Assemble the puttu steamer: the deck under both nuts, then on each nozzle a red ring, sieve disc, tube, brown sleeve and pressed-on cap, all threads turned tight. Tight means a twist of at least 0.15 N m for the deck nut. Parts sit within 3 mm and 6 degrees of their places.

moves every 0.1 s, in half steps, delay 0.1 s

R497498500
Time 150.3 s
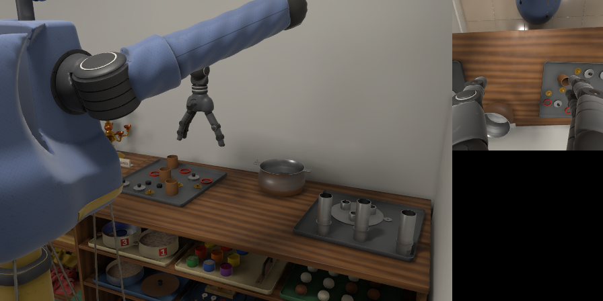C519 R476627655500600499413500550152t500408677i515590678m485590678e542504578

B503503501
B511511503
B521521505
B530530507
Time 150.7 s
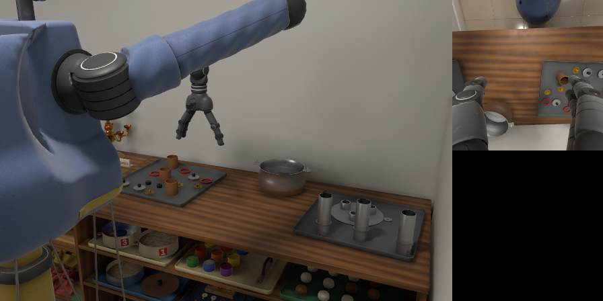C519 R474626661499600500413500549152t500408677i515590678m485590678e539505586

B537537508
B540540509
B540540510
B536536509
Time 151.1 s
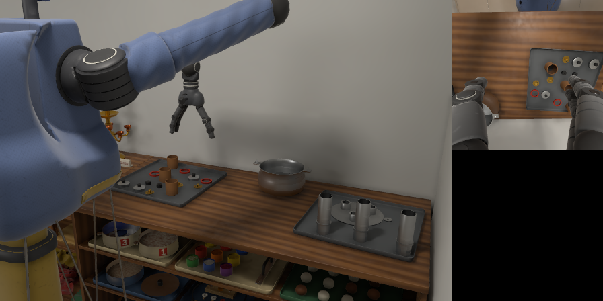C519 R463627688500600499412500547152t500408677i515590678m485590678e532505613

B529530507
R499494491 B520521506
B511510503
hold
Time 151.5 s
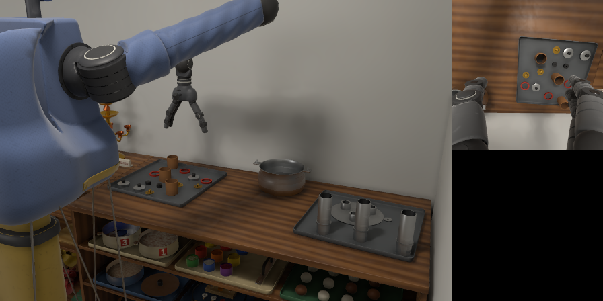C519 R457627701500600499411500546152t500408677i515590678m485590678e528504626

hold
hold
hold
hold
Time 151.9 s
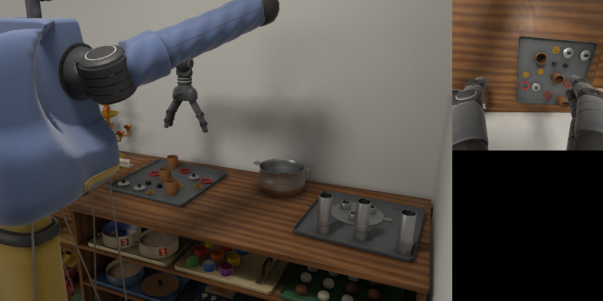C519 R457627700499600499411500546152t500408677i515590678m485590678e527505627

hold
hold
hold
R519504491501502504500t500506500i500494500m500494500
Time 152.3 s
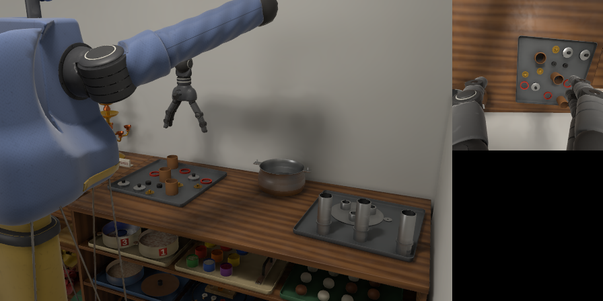C519 R457627701500600499411500546152t500408677i515590678m485590678e527505627

R543514488501504509500t500512500i500488500m500488500
R573524481501506514500t500511500
R593528474503506518500t500510499i500490499m500490499e571538401
R608530468508506521500t500507500i500489500m500489500e573532377
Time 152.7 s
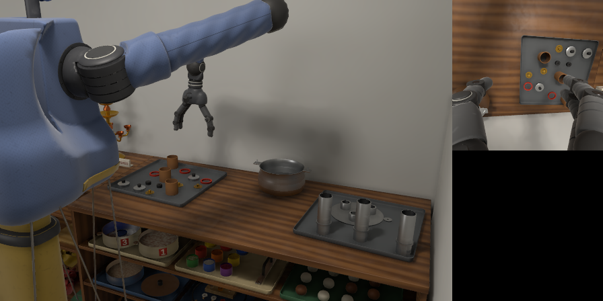C519 R472632697490599500413491549134t500421677i515577678m485577678e539511612

R614526466513506521500t500506500i500489500m500489500e571538366
R620522464516506518500t500506500i500488500m500488500e566550360
R623520465518506514500t500507500i500489500m500489500e558552356
R627516464520506510500t500507500i500489500m500489500e546548357
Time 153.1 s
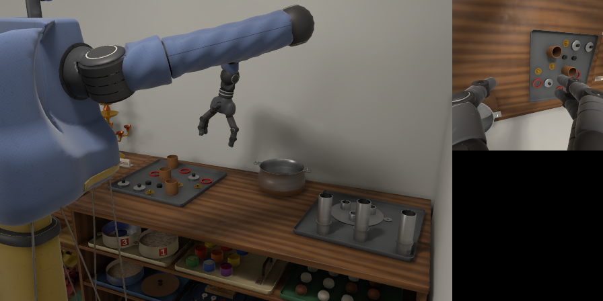C519 R501638690475596513418472550109t500430677i515562678m485562678e553520583

R628512461522504506500t500508500i500488500m500488500e536546360
R630508462521504502500t500508500i500488500m500488500e526538369
R629506460520504497500t500509500i500495500m500495500e517536384
R629504460518504494500t500509500i500495500m500495500e510530396
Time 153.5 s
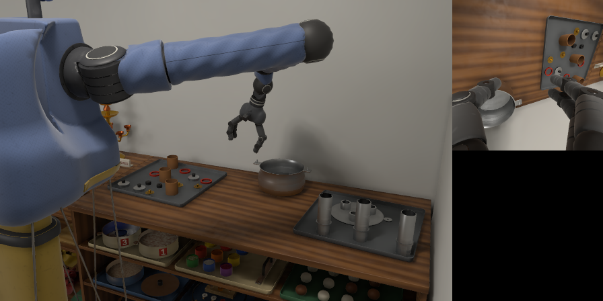C519 R525640683474593527420464548090t500438677i515551678m485551678e558528556

R628504458516502491500t500509500e503520413
R627506457511502487500t500504500i500499500m500499500
R626508452507502485500t500506499i500492499m500492499
R624510449502500486500t500504500i500499500m500499500
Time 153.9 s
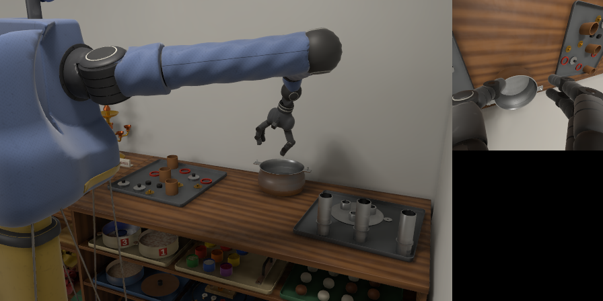C519 R557642673481592535418466545077t500447677i515546678m485546678e559532539

R621514446499500486500t500509499i500493499m500493499e499508471
R619516445497500485500t500502500i500503500m500503500e499508478
R616518445491498484500
R615522441487496485500
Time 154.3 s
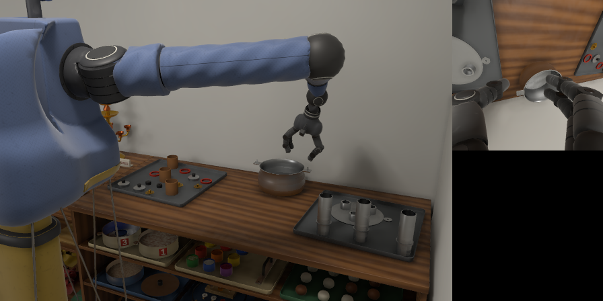C519 R584647661489594532414475545074t500451676i515547678m485547678e559534533

R615522441483496487500
R611528439479496488500t500499500e504494549
R607532439477496489500e504488569
R599532442476494491500e504506576
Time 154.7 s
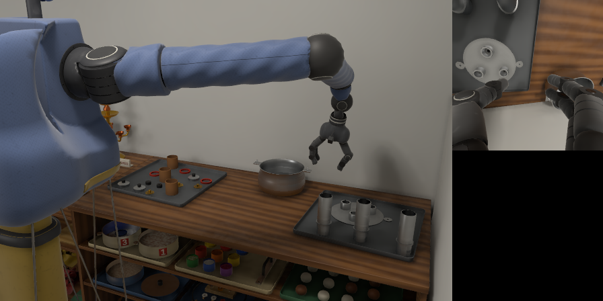C519 R608654647495598518411487544075t500450676i515548678m485548678e559533540

R588534448474496492500e504534574
R571534458476498491500e502534578
R554528468477498492500e499522580
R537528480482498493500e499520570
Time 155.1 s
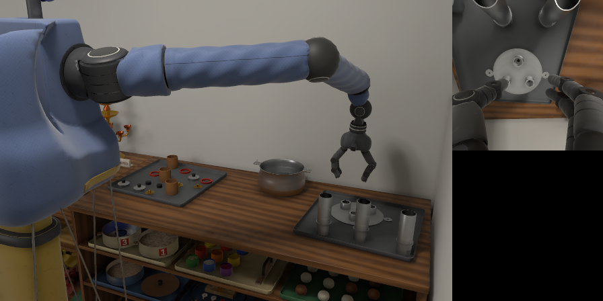C519 R623661639498600504410497543076t500450676i515548678m485548678e560538553

R522542486e499524553
R510560493
R502572496
R498564501
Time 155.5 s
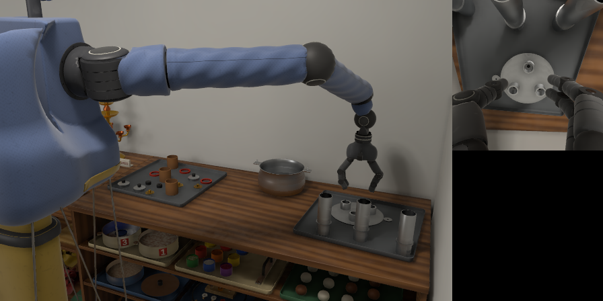C519 R627673637500600500409500543076t500450676i515548678m485548678e559543560

R496550501
R494526499
R494506499
hold
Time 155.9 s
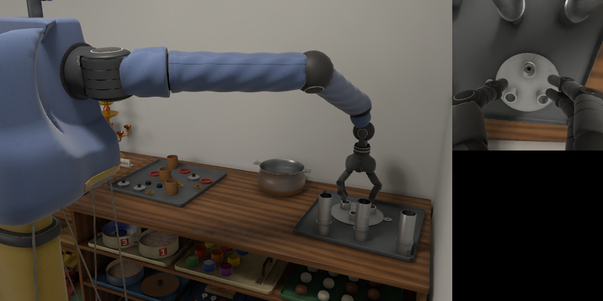C519 R627681637500600500410500543076t500450676i515548678m485548678e559547562

hold
hold
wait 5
R494494499
R494492499
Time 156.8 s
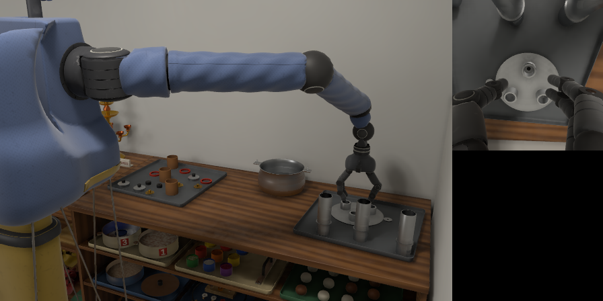C519 R626681637500600500410500543076t500450676i515548678m485548678e559547562

hold
R496494498
hold
hold
hold
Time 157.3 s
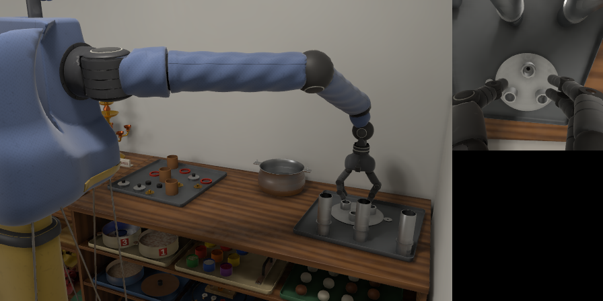C519 R626681637500600500410500543076t500450676i515548678m485548678e559547562

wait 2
R494506495t500505500i500495500m500495500
R493518490
R493532488t500505500
R493538488t500505500i500495500m500495500
R493542490t500505500i500495500m500495500
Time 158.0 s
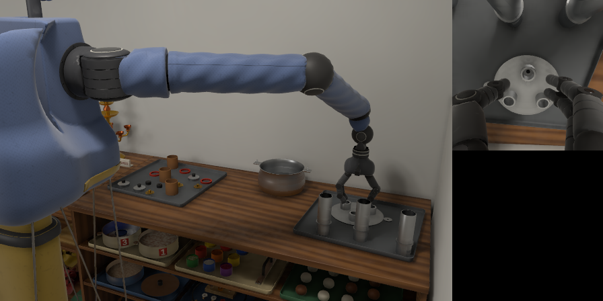C519 R625686635500600500410500543066t500455677i515544678m485544678e559550561

R492542493t500505500i500495500m500495500
R495538496t500505500i500495500m500495500
R496534498t500505500i500495500m500495500
R496524498t500505500i500495500m500495500
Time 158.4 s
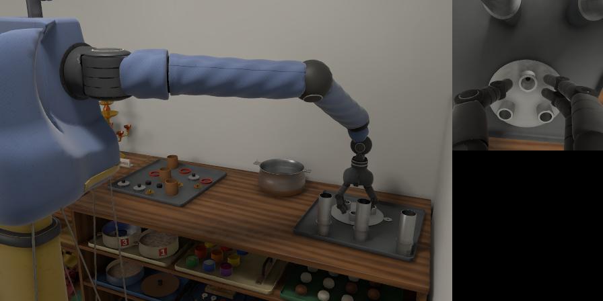C519 R625697634500600500410500543054t500461677i515538678m485538678e559555563

R496514498t500505500i500495500m500495500
R497506500t500505500i500495500m500495500
R496502501t500505500i500495500m500495500
Rt500505500i500496500m500496500
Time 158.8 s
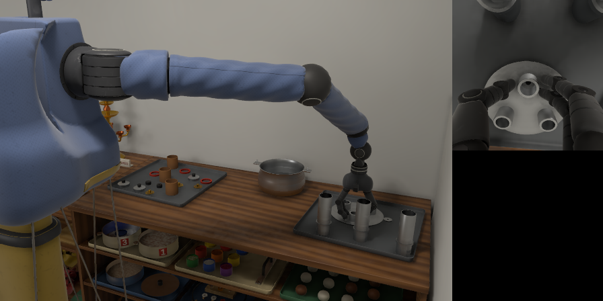C519 R625699634500600500410500543043t500467677i515532678m485532678e559557564

Rt500505500i500496500m500496500
Rt500499500i500496500m500496500
R496498498t500499500i500496500m500496500
Ri500496500m500496500
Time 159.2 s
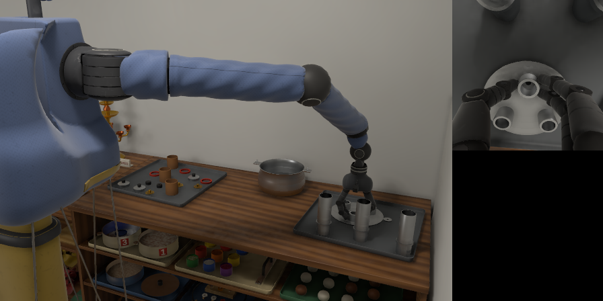C519 R625700634500600500410500543037t500469677i515528678m485528678e559557564

Ri500496500m500501500
R499498498t500501500i500501500m500499500
Rt500513497i500492498m500492498
Rt500524491i500483494m500482494
Rt500531487i500476491m500476491
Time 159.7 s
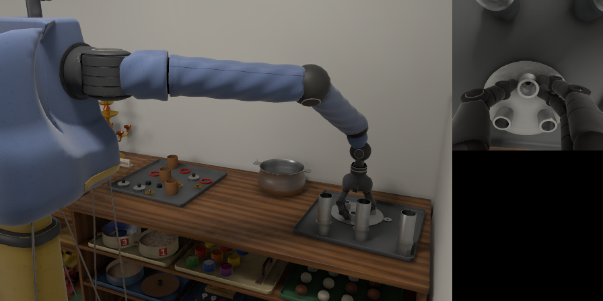C519 R625700634500600500410500543033t500471676i515526678m485527678e559557564

Rt500529488
R496490498t500529488i500476492m500476492e498498514
R496482498
R497468500i500477492
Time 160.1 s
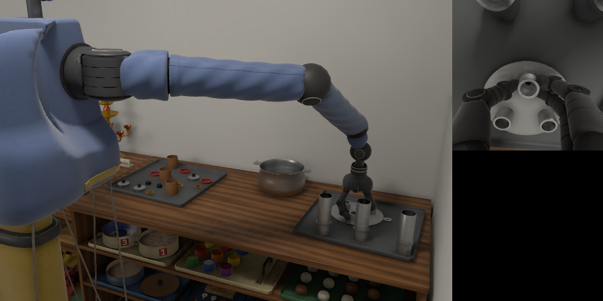C519 R624699634500600500409500542031t500472676i515525677m485525678e559555564

R496452501
R492430506500496500500
R486406515500490500500
R474392529500476500500e502472493
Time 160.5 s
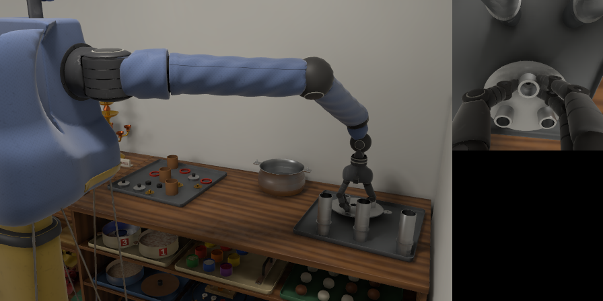C519 R624686636500600499408500539031t500472676i515525677m485525678e559548561

R461388546500462500500e501468502
R447400563500442503500e497460530
R436412579500424503500e494454549
R431432585498412501500e490458561
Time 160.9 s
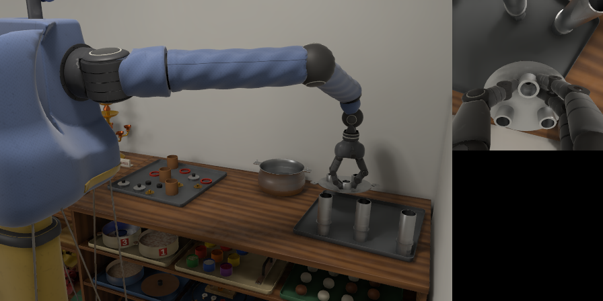C519 R614666648499600499400499500031t500472676i515525677m485525678e559539563

R433450584498406501500e488464571
R436464579498402504500e486474575
R439468576499402506500e483472575
R439478572501404504500e481474576
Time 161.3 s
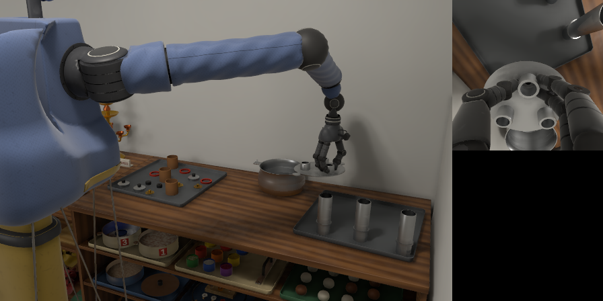C519 R599658667499600496431496428031t500472676i515525677m485525678e556531576

R439480572501404504500
R440482571502404506500
R440484571500404507500
R442488573500404507500
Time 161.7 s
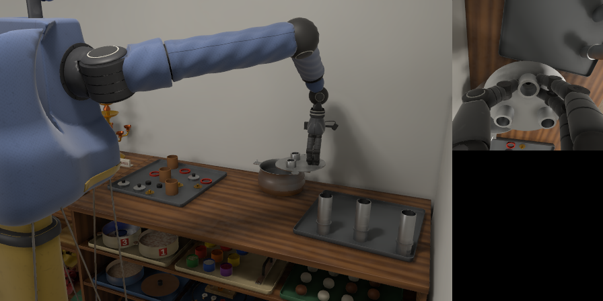C519 R588656680498600495486495401031t500472676i515525677m485525678e551524591

R438490575500404507500e461478593
R437492576500402507500
R435492580500404507500
R431498582501408509500m500476490e461522588
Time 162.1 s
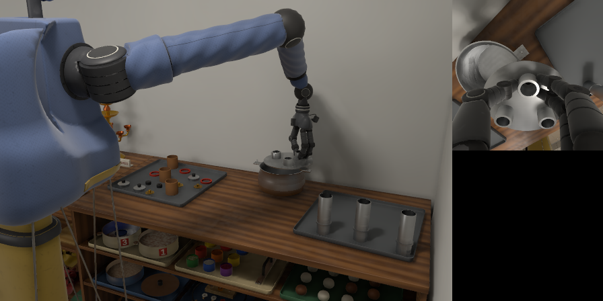C519 R575656697497600493555496417031t500472676i515525677m485525678e542518609

R431508582501414509500e469554577
R442522570500434507500e472566570
R455530553499454506500e470554564
R471532528500474503500e475540551
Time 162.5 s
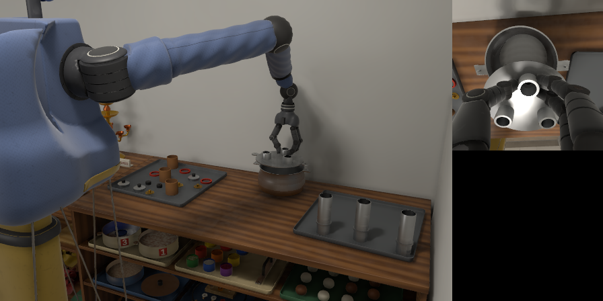C519 R563661712496600492589500454031t500472676i515525677m485525678e537528622

R484528512501490502500
R494514502
R498502497500500500500
hold
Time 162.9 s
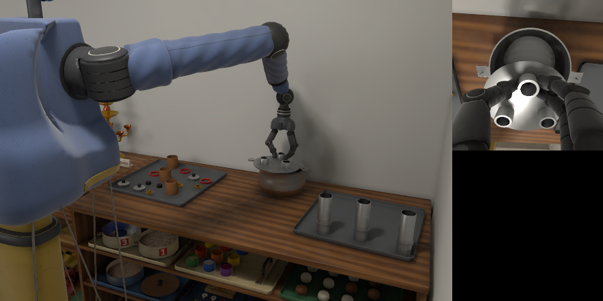C519 R562666714496600493591501459031t500472676i515525677m485525678e536530624

hold
hold
R497494500497500500500
hold
hold
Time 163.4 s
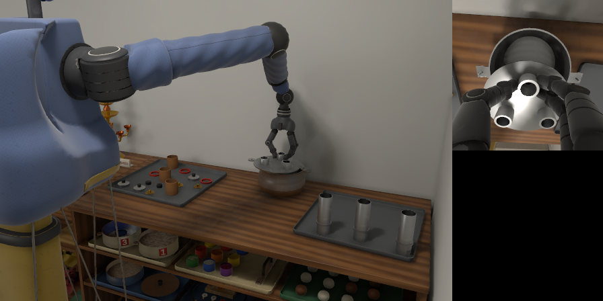C519 R562666714496600492591500459031t500472676i515525677m485525678e536530625

R498492497498500501500
hold
hold
hold
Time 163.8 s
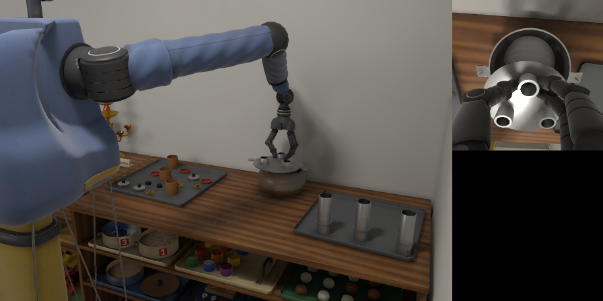C519 R562666714496600492591500459031t500472676i515525677m485525678e536530625

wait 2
R502492506499500498500
R509488519500500497500
R514488532505500496500
R516490538508500494500t500528488m500475489
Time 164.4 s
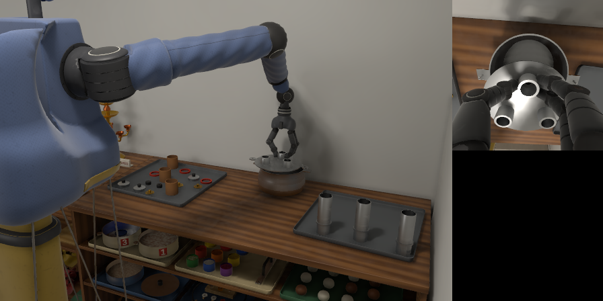C519 R565665719498600495591500459031t500472676i515525677m485525678e534531627

R516494538508500494500
R515496534506500495500
R511498525
R503500515
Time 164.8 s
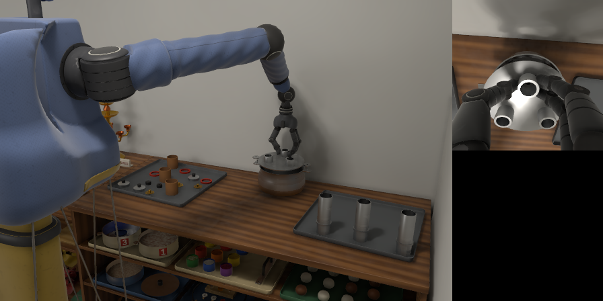C519 R568665726501600499591499459031t500472676i515525677m485525678e532533630

R500502507
R500502503499500498500
R499502498
R496502498
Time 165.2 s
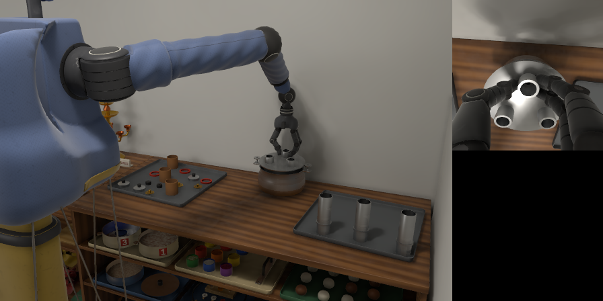C519 R568667727502600499591498459031t500472676i515525677m485525678e531535632

R496502498
R496502498
R496504498
R496506498
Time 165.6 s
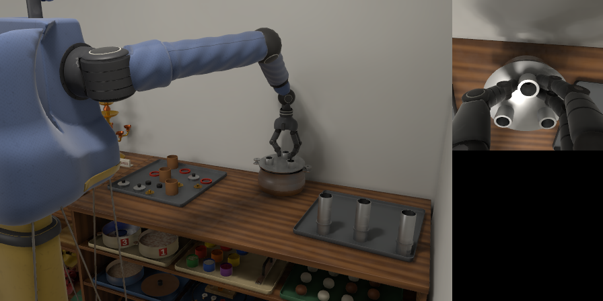C519 R568669727502600499591498459031t500472676i515525677m485525678e531536632

R496506498
R496506498
R497508500
R497508500
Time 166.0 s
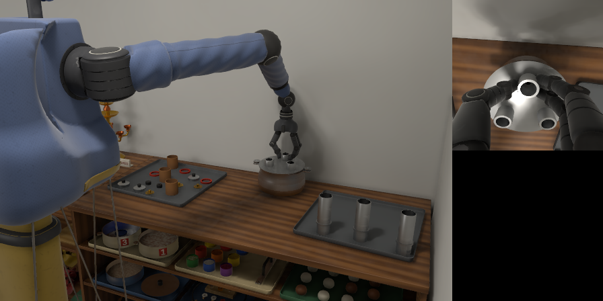C519 R568672727501600499591498459031t500472676i515525677m485525678e530538633

R497506500
R497504500
hold
hold
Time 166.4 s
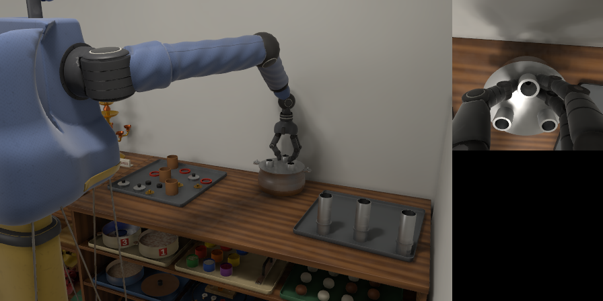C519 R569673728501600499591499459031t500472676i515525677m485525678e530539634

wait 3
R496498498502500499500t500514496i500488497m500487496
R496496498t500500501i500499500m500499500
R498494497t500498500i500501500m500501500
R496492498t500497500i500502500m500502500
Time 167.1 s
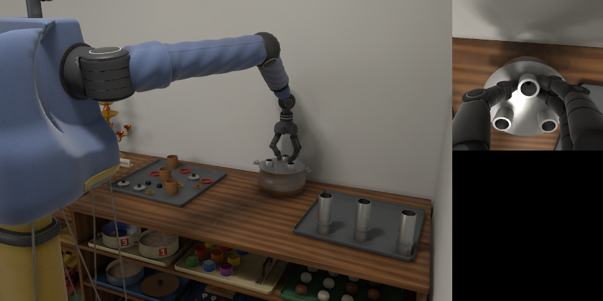C519 R569673728501600499591499459033t500471676i515526678m485526678e530539633

R496490498t500497499i500503499m500503499
R496482498t500494500i500508500m500508500
R494466499t500495500i500508500m500509500
R489452498i500506500m500506500
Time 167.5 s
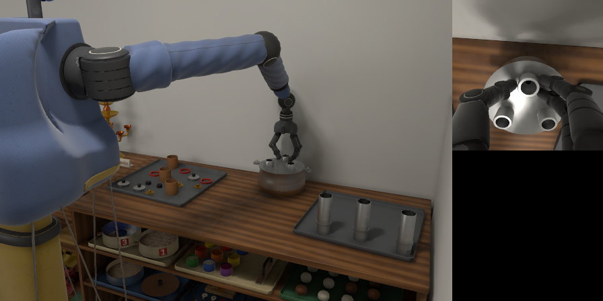C519 R568670728501600499591499459046t500465676i515533678m485533678e531536632

R468446496500498500500i500502500m500502500
R444448494500496500500
R412464492498494501500
R390480491498492501500
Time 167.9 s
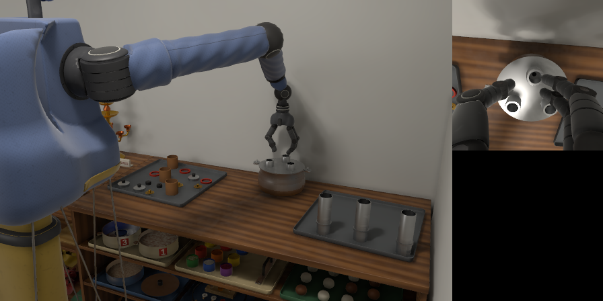C519 R560661727502600500592498461049t500464676i515536678m485536678e533528628

R374496491498488501500t500499500
R370504491500488500500
R367514491498488501500
R370520491498486501500
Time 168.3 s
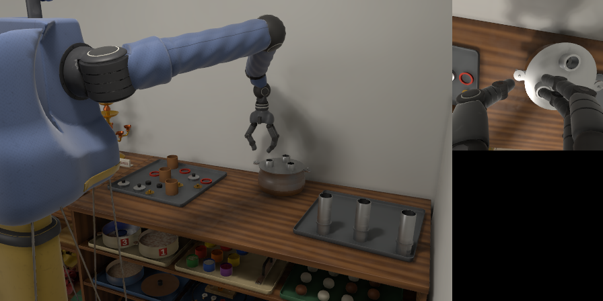C519 R531661725502600500595498469050t500463676i515536678m485535678e533525627

R369524490500484503500e483510527
R370526491500484503500e481512529
R370526491500486503500e478516534
R370528491500486503500e472518540
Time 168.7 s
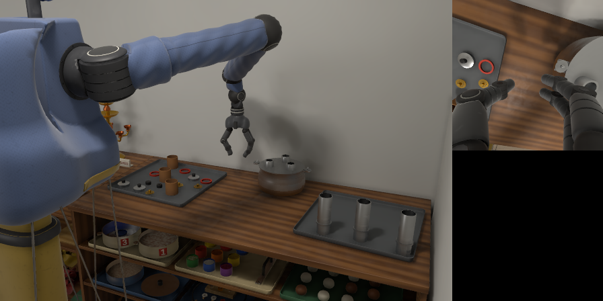C519 R503667723501600499598499480050t500463676i515536678m485535678e529526633

R371526490501484502500e469518542
R370526491501484502500e467524544
R370526491501486502500e463526547
R370526491500486500500
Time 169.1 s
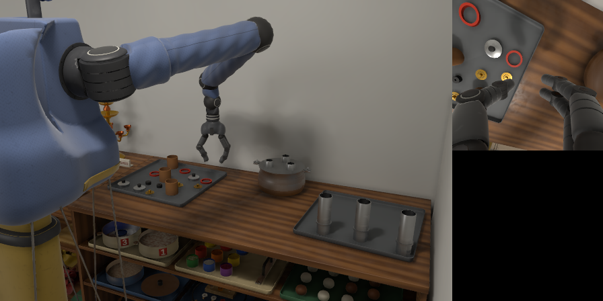C519 R476674721501600500600499491050t500463676i515536678m485535678e522529642

R371526490500486500500
R371528490500486503500
R371530490500486503500
R374528491500488500500
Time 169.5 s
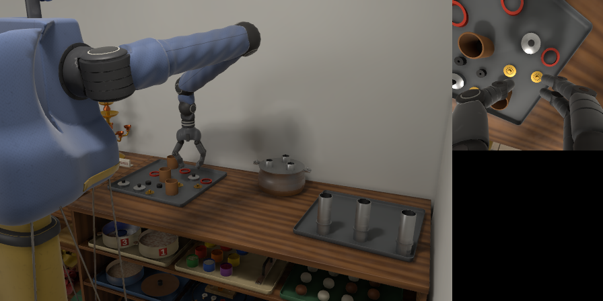C519 R452679719501600500600499501050t500463676i515536678m485535678e511534653

R377530491500490500500
R388534493501490502500
R409538495501492502500
R434542494e458534531
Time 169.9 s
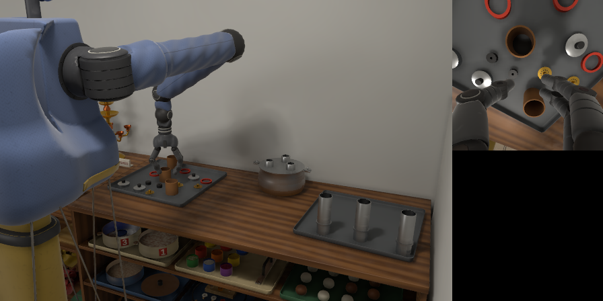C519 R425688717501600500600499509050t500463676i515535678m485535678e498542664

R463538497e474530519
R485534496
R496520498
hold
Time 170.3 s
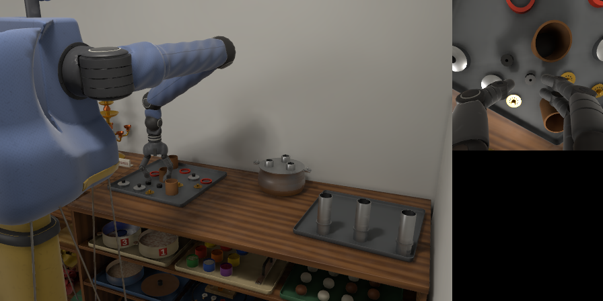C519 R421695717500600500600500509050t500463676i515535678m485535678e494547667

hold
hold
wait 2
R499498498
R500500497
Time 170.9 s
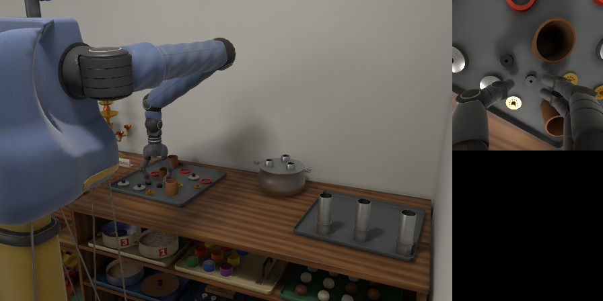C519 R421695717500600500600500509050t500463676i515535678m485535678e494547667

hold
hold
R497498500
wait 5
R500504500t500504500i500495500m500496500
R501510502
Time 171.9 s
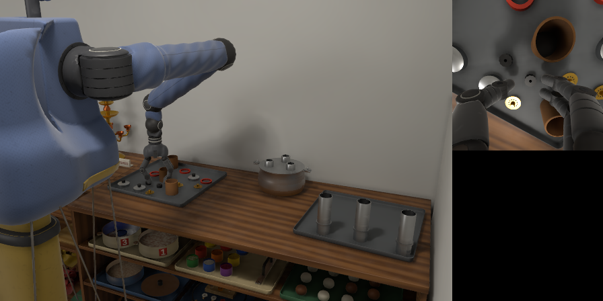C519 R421696717500600500600500509050t500463676i515535678m485535678e494547667

R504516502i500495500m500496500
R503516500t500504500i500495500m500496500
R500514500500498500500t500504500i500495500m500496500
R497508500i500495500m500496500
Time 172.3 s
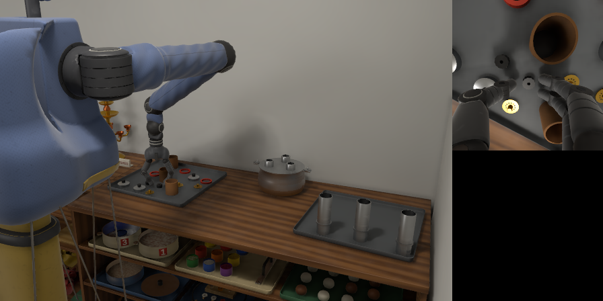C519 R422700717500600500600500510038t500469676i515528678m485530678e494550667

R497504500t500504500i500495500m500496500
Rt500504500i500495500m500496500
Ri500496500m500496500
Rt500504500i500495500m500496500
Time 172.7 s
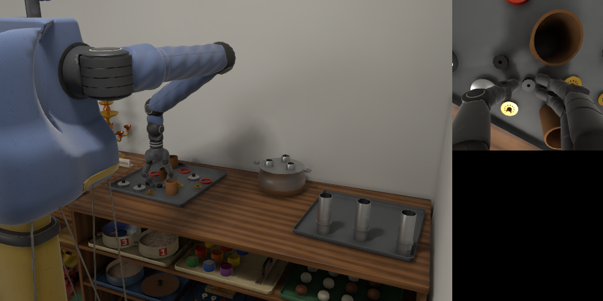C519 R422700717500600500599500510029t500473676i515523678m485526678e493550667

Ri500496500m500496500
Rt500504500i500496500m500496500
Rt500504500i500496500m500496500
Ri500496500m500496500
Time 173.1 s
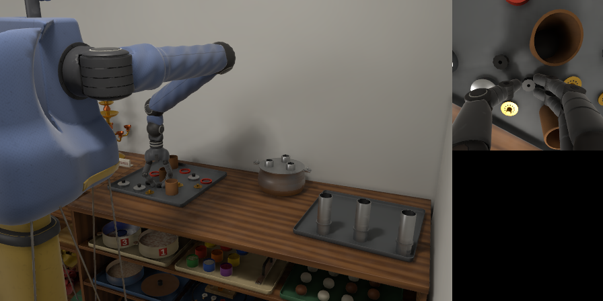C519 R422700717500600500599500510021t500477676i515519678m485521678e493550667

Rt500504500i500495500m500496500
Rt500499500i500501500m500496500
Ri500501500m500496500
Rt500503499i500497499m500499500
